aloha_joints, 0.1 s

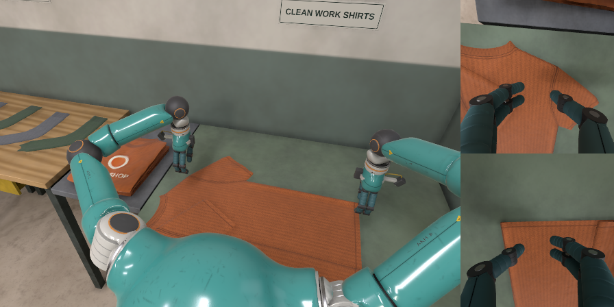R joints -3 137 30 102 -55 69 32, 493 -322 120, 7 0 -100, -100 0 -7, 40, tips 0 -29 145, 12 28 146, -12 28 147. L joints 101 78 -47 106 -85 104 54, 516 264 122, 7 0 -100, 100 1 7, 40, tips 0 29 145, 12 -28 146, -12 -28 147. Torso joints 345. Base. Camera -229 -111 787, 77 22 -60, 28 -96 0
[1.759, 1.354, -0.826, 1.847, -1.486, 1.812, 0.936, 0.32, 0.000, 0.029, 0.145, 0.012, -0.028, 0.146, -0.012, -0.028, 0.147, -0.051, 2.399, 0.532, 1.779, -0.965, 1.204, 0.560, 0.32, 0.000, -0.029, 0.145, 0.012, 0.028, 0.146, -0.012, 0.028, 0.147, 0.345, 0.000, 0.000, 0.000]

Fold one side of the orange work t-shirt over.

[1.801, 1.264, -0.881, 1.732, -1.530, 1.812, 0.903, 0.32, 0.000, 0.029, 0.145, 0.012, -0.028, 0.146, -0.012, -0.028, 0.147, -0.141, 2.419, 0.591, 1.717, -0.960, 1.207, 0.536, 0.31, 0.000, -0.029, 0.145, 0.012, 0.028, 0.146, -0.012, 0.028, 0.147, 0.345, 0.000, 0.000, 0.000]
